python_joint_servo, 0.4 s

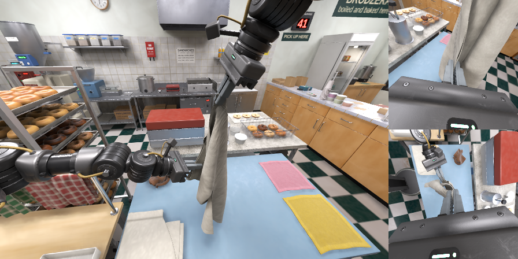R joints 156 30 -113 107 -61 42 -96, 466 -156 1547, 33 28 -90, 94 -1 34, 4. L joints 91 24 -99 117 -16 -17 -87, 486 -103 1280, 22 -89 -40, -97 -24 -1, 3. Torso joints 944. Base. Head -12 32. Camera 139 -18 1662, 83 -17 -52, -20 -98 0
right.servo_j([2.730, 0.530, -1.967, 1.859, -1.072, 0.730, -1.667])
right.gripper.move(0.004)
left.servo_j([1.584, 0.411, -1.722, 2.044, -0.283, -0.297, -1.514])
left.gripper.move(0.003)
torso.move(0.944)
base.move(0.000, 0.000, 0.000)
head.move(-0.201, 0.551)

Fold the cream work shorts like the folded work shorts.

right.servo_j([2.732, 0.530, -1.967, 1.859, -1.073, 0.731, -1.668])
right.gripper.move(0.000)
left.servo_j([1.584, 0.411, -1.722, 2.045, -0.283, -0.299, -1.514])
left.gripper.move(0.000)
head.move(-0.200, 0.551)
